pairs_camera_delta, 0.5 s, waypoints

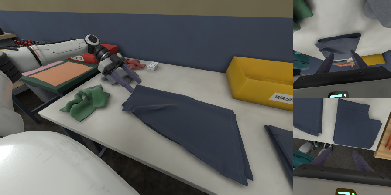R 416 143 96, 0 76 64, 93 23 -28, 90. L -55 -59 524, 72 68 16, 40 -59 70, 70. Base. Head 36 40. Camera 364, 0 -77 -64

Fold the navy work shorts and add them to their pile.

R: position x=+2 y=+4 z=-5 rotation rx=+0.0 ry=+0.6 rz=+0.5 | L: position x=-37 y=+6 z=-7 rotation rx=-0.1 ry=+0.7 rz=+0.7 | base forward=+8 left=+0 turn_left=-3.7
